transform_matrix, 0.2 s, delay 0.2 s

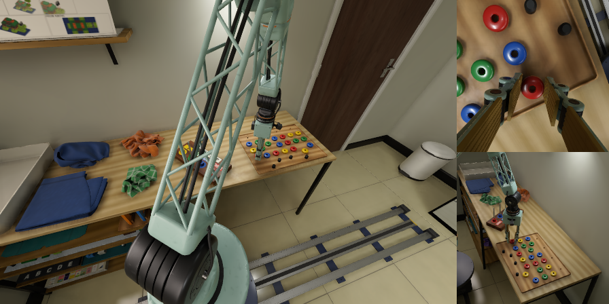R -425 -470 47, 0 0 -100, 58 82 0, 38. Base. Head -108 44. Camera -45 132 727, -22 -69 -69, -95 31 0
matrix: -0.816 0.579 0.001 -0.425 0.579 0.816 0.002 -0.470 0.000 0.002 -1.000 0.047; gripper: 0.038
base: 0.000 0.000 0.000
head: -1.883 0.767

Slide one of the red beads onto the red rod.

matrix: -0.816 0.579 0.000 -0.376 0.579 0.816 0.001 -0.463 0.000 0.001 -1.000 0.115; gripper: 0.000
